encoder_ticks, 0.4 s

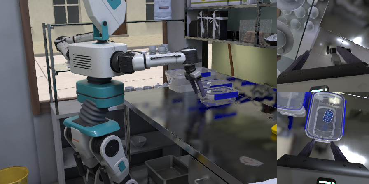R joints 95 45 -103 89 71 -72 71, 608 -293 80, 37 -15 -91, -38 -93 0, 70. L joints 123 76 -104 124 107 -101 59, 339 329 193, -1 1 -100, 18 -98 -1, 125. Torso joints 371. Camera -991 -1388 592, 67 70 -25, 71 -70 -3
3131,2555,878,3062,2857,1227,2859,70,3447,2908,860,3459,3262,903,2719,125,371

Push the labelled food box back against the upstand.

3122,2536,877,3003,2845,1255,2828,70,3447,2908,860,3458,3262,904,2719,125,372
